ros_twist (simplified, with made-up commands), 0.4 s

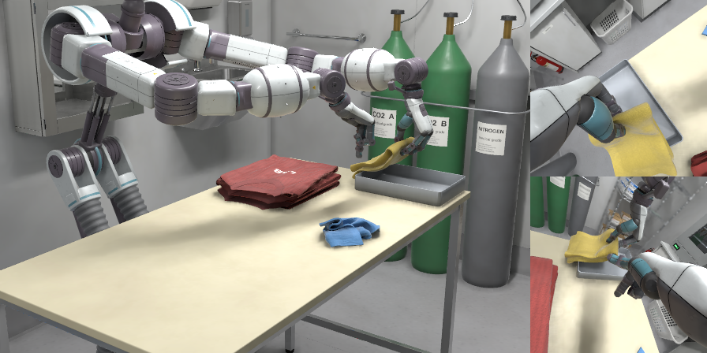R 811 218 168, 1 0 -100, 51 86 0, 0, tips 81 108 104, 24 70 156, 8 54 93. L 857 452 135, -47 0 -88, -88 1 47, 7, tips 18 -37 154, 29 -65 155, 6 -64 156. Base. Camera 1875 -1728 764, -56 78 -29, 81 58 0

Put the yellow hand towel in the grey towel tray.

right_twist: {linear: {x: 0.000, y: 0.000, z: 0.000}, angular: {x: 0.00, y: 0.00, z: 0.00}}
right_gripper: {position: 0.000}
right_thumb: {thumb_x: 0.000, thumb_y: 0.002, thumb_z: 0.003}
right_index: {index_x: 0.000, index_y: 0.000, index_z: 0.000}
right_middle: {middle_x: 0.000, middle_y: 0.000, middle_z: 0.000}
left_twist: {linear: {x: 0.015, y: 0.000, z: -0.019}, angular: {x: 0.00, y: 0.02, z: 0.00}}
left_gripper: {position: 0.000}
left_thumb: {thumb_x: 0.000, thumb_y: 0.000, thumb_z: 0.000}
left_index: {index_x: 0.000, index_y: 0.000, index_z: 0.000}
left_middle: {middle_x: 0.000, middle_y: 0.000, middle_z: 0.000}
cmd_vel: {linear: {x: 0.000, y: 0.000}, angular: {z: 0.000}}
